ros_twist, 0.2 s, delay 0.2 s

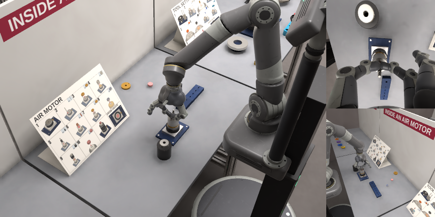R 418 149 122, 2 1 -100, 100 3 3, 0, tips 0 -12 158, 30 94 176, 0 7 160, -30 95 176. Base. Camera -190 1100 1311, 40 -58 -71, -82 -57 1

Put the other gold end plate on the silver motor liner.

twist: {linear: {x: 0.036, y: -0.032, z: 0.141}, angular: {x: 0.00, y: 0.00, z: 0.67}}
gripper: {position: 0.026}
thumb: {thumb_x: 0.000, thumb_y: -0.069, thumb_z: 0.005}
index: {index_x: 0.000, index_y: 0.100, index_z: -0.055}
middle: {middle_x: 0.000, middle_y: 0.078, middle_z: 0.000}
ring: {ring_x: 0.000, ring_y: 0.085, ring_z: -0.045}
cmd_vel: {linear: {x: 0.000, y: 0.000}, angular: {z: 0.00}}
